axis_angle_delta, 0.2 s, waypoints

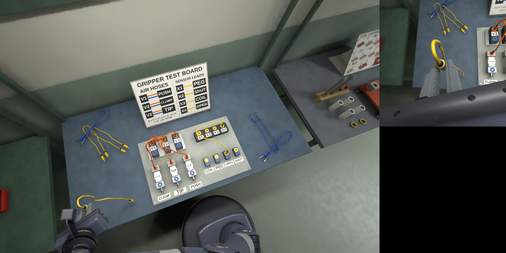R 382 476 456, 60 16 -78, 26 -96 1, 12. Base. Camera 298 201 1086, 35 -16 -92, -34 -94 3

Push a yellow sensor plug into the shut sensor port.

position: 0.1 0.0 0.0; rotation: 0.35 -0.89 0.28 0.2; gripper: 0.0
base: -0.1 -0.1 0.0
